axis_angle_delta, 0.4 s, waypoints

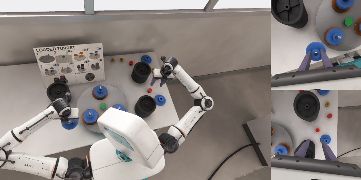R 441 -344 203, 0 0 -100, -25 -97 0, 57. L 330 248 153, 0 0 -100, -21 -98 0, 39. Base. Camera 32 146 1196, 35 -30 -89, -28 -94 20

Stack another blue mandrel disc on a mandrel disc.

right position: 0.0 0.0 0.0; rotation: 1.00 -0.01 -0.02 0.1
left position: 2.4 -11.5 4.6; rotation: -0.88 -0.48 0.00 0.5; gripper: 0.0
base: 0.0 0.0 0.0
